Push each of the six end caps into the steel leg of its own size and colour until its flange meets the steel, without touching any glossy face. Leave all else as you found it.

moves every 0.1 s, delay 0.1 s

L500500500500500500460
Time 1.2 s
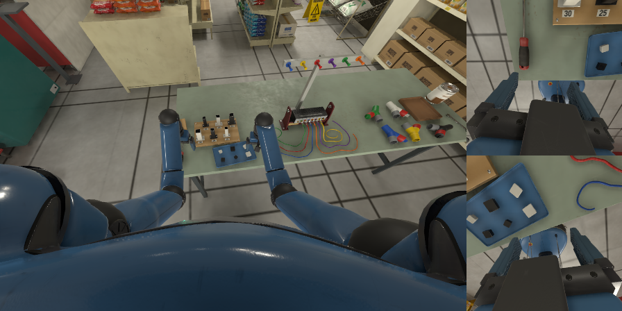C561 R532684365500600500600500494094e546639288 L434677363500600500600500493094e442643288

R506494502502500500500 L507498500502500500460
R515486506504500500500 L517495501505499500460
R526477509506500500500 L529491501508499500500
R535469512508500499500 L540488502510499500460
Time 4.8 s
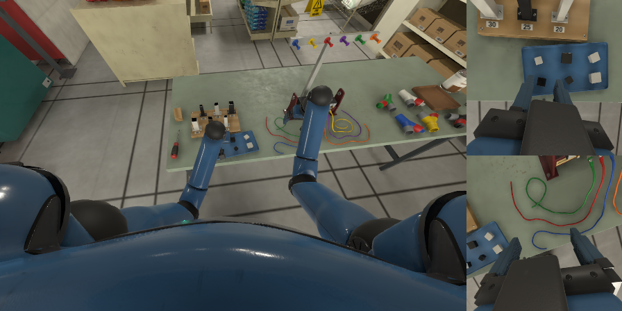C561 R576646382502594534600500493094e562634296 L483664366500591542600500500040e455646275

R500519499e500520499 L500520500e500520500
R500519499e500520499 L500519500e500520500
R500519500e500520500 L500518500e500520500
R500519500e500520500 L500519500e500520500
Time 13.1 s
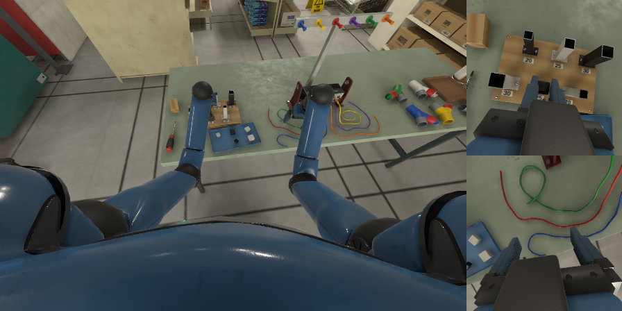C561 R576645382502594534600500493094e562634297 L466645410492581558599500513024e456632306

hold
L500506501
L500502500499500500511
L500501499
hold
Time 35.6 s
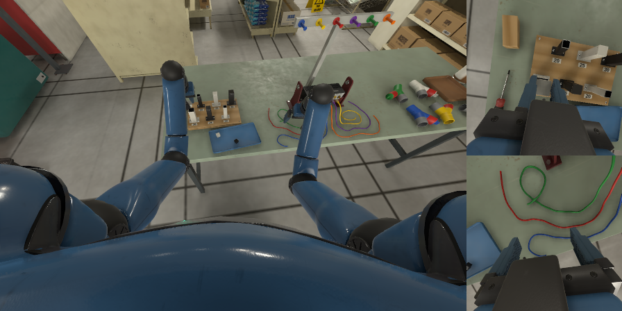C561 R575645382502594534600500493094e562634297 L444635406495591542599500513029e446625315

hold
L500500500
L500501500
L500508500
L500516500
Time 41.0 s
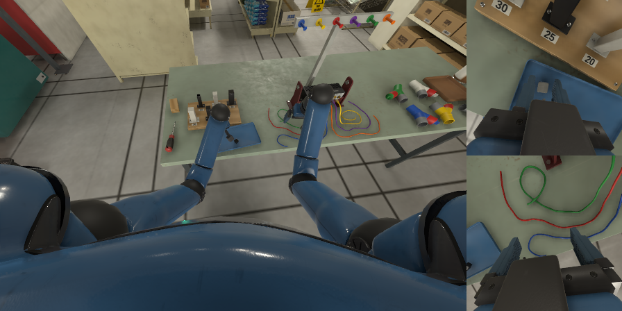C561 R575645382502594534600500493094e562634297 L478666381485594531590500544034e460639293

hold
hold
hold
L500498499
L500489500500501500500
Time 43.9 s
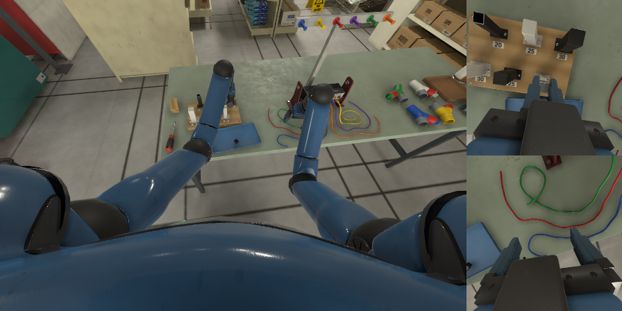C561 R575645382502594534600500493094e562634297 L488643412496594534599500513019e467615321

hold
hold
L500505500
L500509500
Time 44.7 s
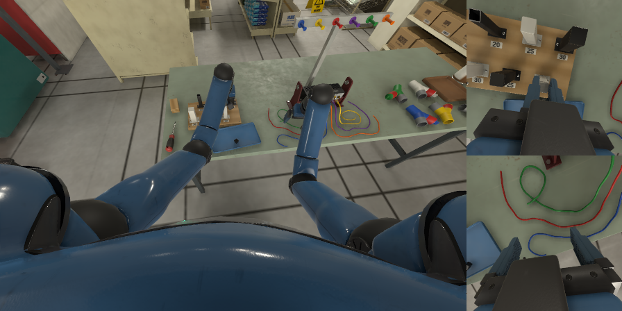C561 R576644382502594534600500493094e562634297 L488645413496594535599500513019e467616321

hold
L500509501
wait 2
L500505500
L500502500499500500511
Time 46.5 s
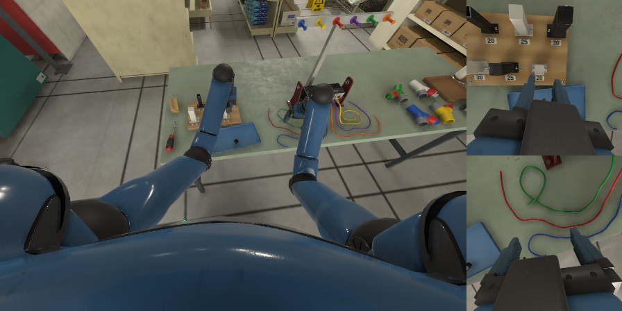C561 R575645382502594534600500493094e562634297 L493641401503594534600500490034e467623314

L514508466500519500500
L513512466500519500500
L513515467499519500500
L513517468499519500500
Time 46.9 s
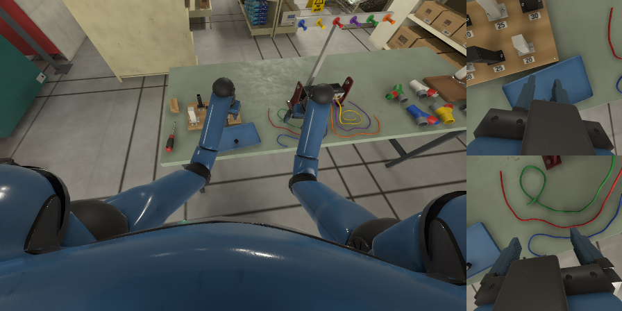C561 R576645382502594534600500493094e562634297 L499646386513594532592500462034e466632303

L512520470500518500500
L511523473500518500500
L510526476499518500500
L508528480499518500500
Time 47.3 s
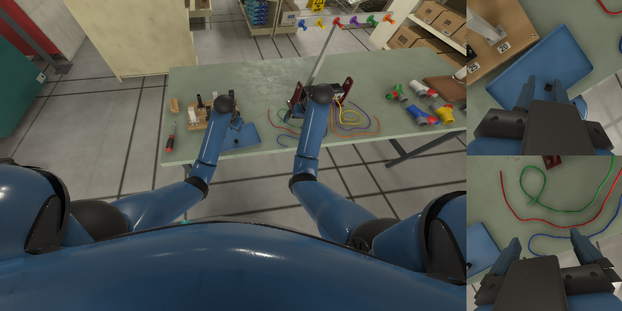C561 R575645382502594534600500493094e562634297 L504656373521594527578500438034e463638293

L505523487500515500500
L502515494500510500500
L500507498500505500500
hold
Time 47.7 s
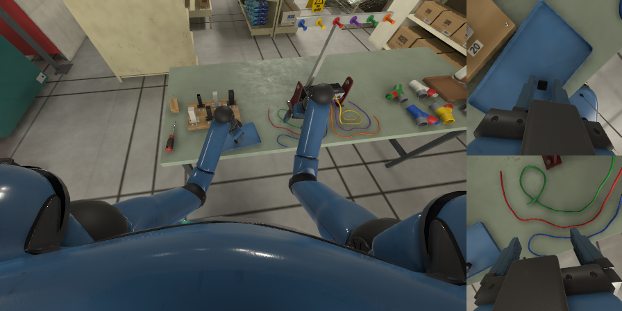C561 R576645382502594534600500493094e562634297 L505663370525594523567500425034e461641289

hold
hold
L500505500
L500509500
L500507500
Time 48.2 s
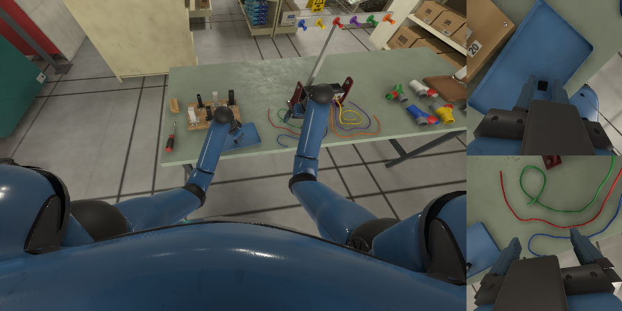C561 R575645382502594534600500493094e562634297 L505665370525594523567500425034e461641289

L500503500
hold
hold
L500499500500500500466
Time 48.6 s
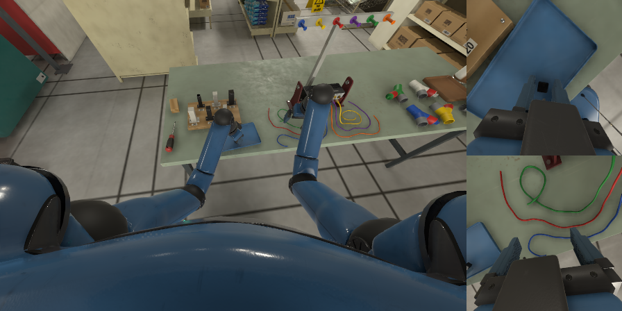C561 R575645382502594534600500493094e562634297 L505666370525594523567500425034e461641288

hold
hold
hold
hold
hold
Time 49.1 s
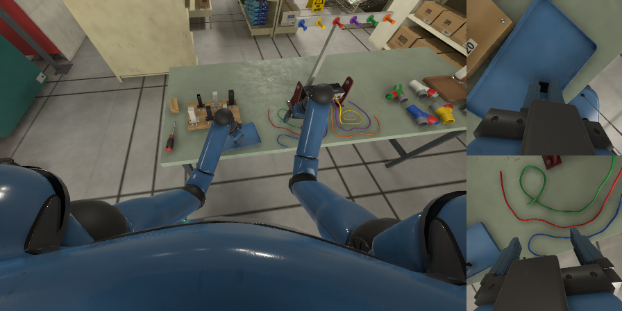C561 R575645382502594534600500493094e562634297 L505666370525594523567500425019e461641288

L500498500
L499487501500498500500
L496474504500495500500
L490464512500491500500
L483459520500487500500
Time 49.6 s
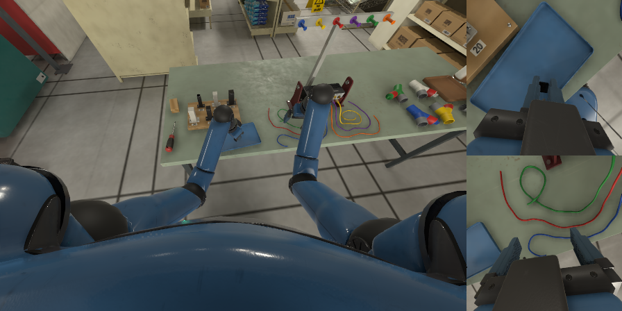C561 R575645382502594534600500493094e562634297 L504658371524594524571500429019e462639293

L476463528499484500500
L471471534499484500500
L468478538500484500500
L466482539501484500500
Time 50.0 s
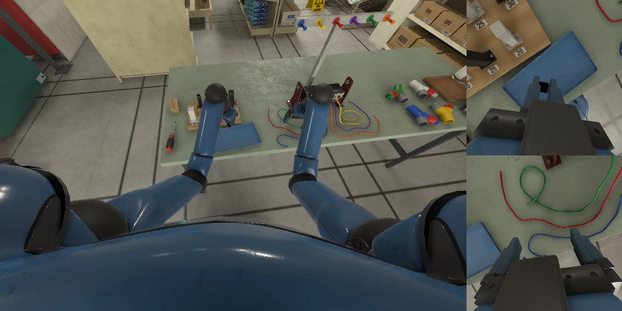C561 R575645382502594534600500493094e562634297 L493643385518594529585499448019e461631306

L465487540501484500500
L465490541500484501500
L465493541500484501500
L465495541501484500500
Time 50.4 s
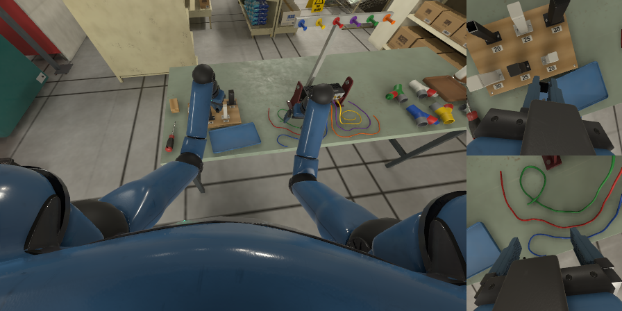C561 R576645382502594534600500493094e562634297 L477638403510594532596500471019e457621318

L464497541501484500500
L464497541501484500500
L464499541501484500500
L466500539501484500500
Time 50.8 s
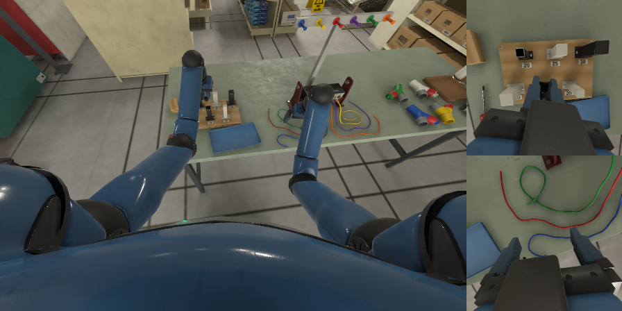C561 R576645382502594534600500493094e562634297 L461637422502594533600499495019e452608329

L475500530501487501500
L484500518501491501500
L493500508
hold
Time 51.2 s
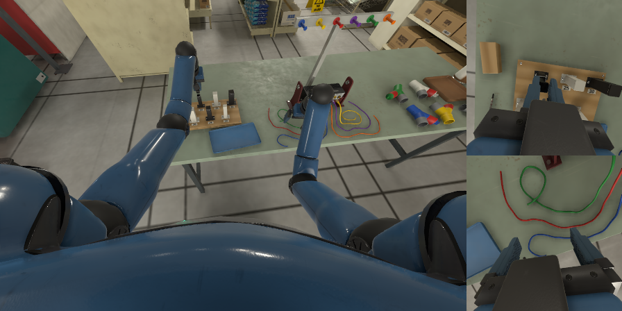C561 R576645382502594534600500493094e562634296 L451637433496594533599500512019e450598335

hold
hold
hold
L501505500
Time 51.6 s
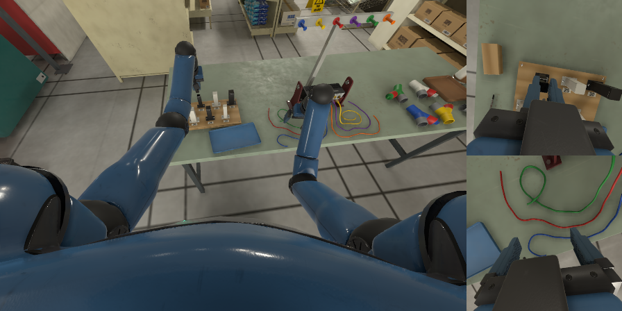C561 R576645382502594534600500493094e562634297 L451637433495594534599500513019e450598335

L501510500
L500511500
L500510500
L500509500
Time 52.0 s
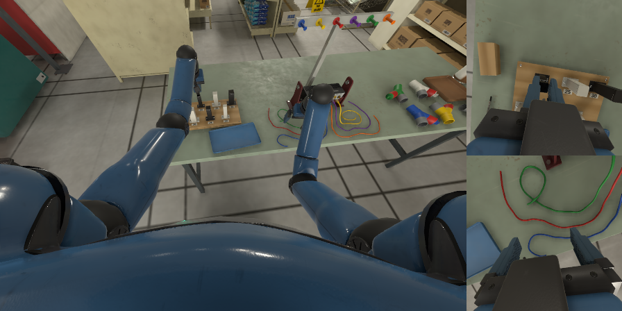C561 R576645382502594534600500493094e562634297 L451642434495594534599500512019e450599335

L500507500
L500504499
hold
L500502500
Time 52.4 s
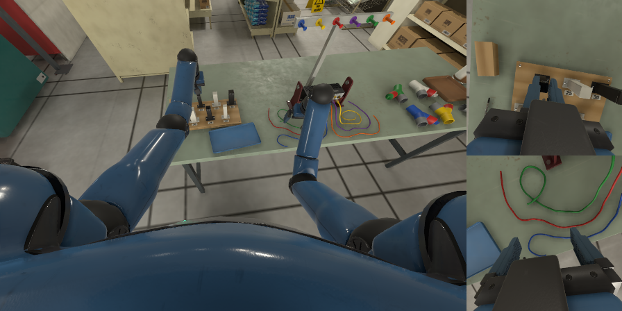C561 R575645382502594534600500493094e562634297 L451643434495594534599500512019e450599335

hold
L500502500
L500505500
L500508500
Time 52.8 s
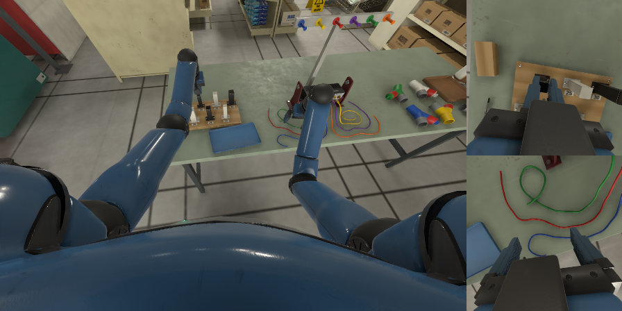C561 R575645382502594534600500493094e562634297 L451644434495594534599500512019e450599335

L500511500
L500512501
L500513501
L500513501
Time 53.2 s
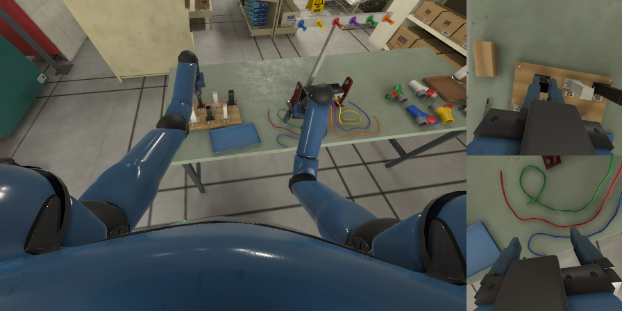C561 R575644382502594534600500493094e562634298 L451645435495594535599500512019e450599336

L500513501
L500510501
hold
hold
L500505500
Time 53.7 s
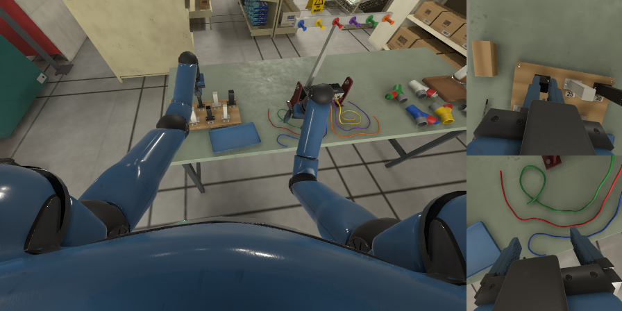C561 R575644382502594534600500493094e562634298 L451646434495594534599500513019e450599335

L500502500499500499511
L500501500
L500501500500500500500
L500500500
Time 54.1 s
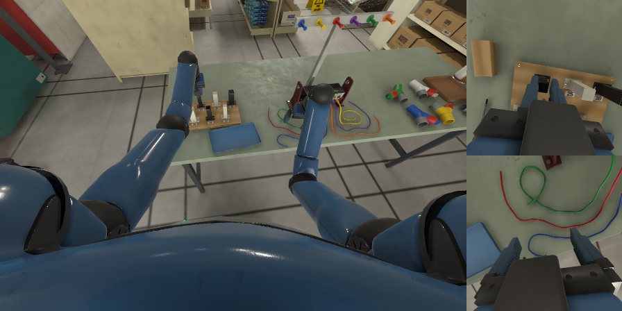C561 R575645382502594534600500493094e562634297 L451646433496594534599500513030e450600334

L500497499
L500490498
L501482496500500500540
L502474491500500500540
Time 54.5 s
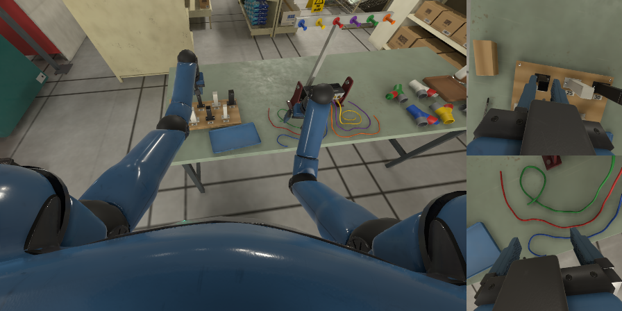C561 R575645382502594534600500493094e562634297 L451643433496594534599500513037e450600334

L502470484500500500540
L503471477500500500536
L504476474
L503484479
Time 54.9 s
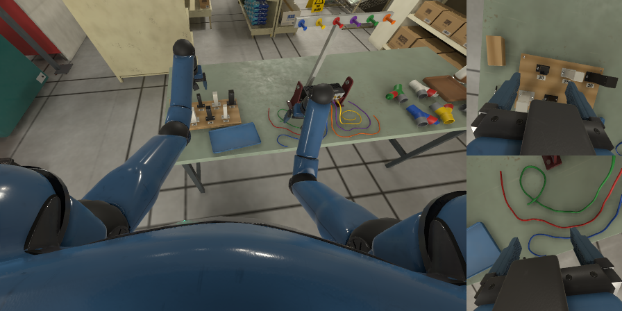C561 R575645382502594534600500493094e562634297 L452631425496594534599500513094e450605331

L501491486
L501496493
hold
hold
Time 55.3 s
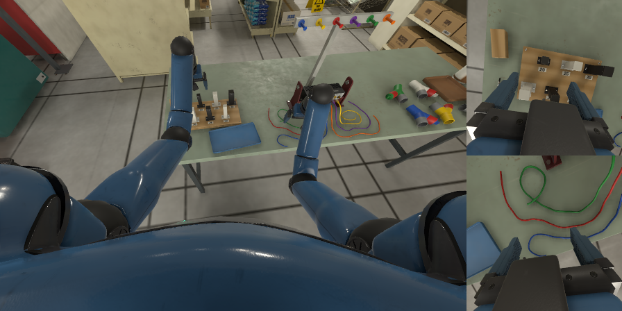C561 R576645382502594534600500493094e562634297 L453627420496594534599500513094e451609329

L499500499
hold
hold
L500500500
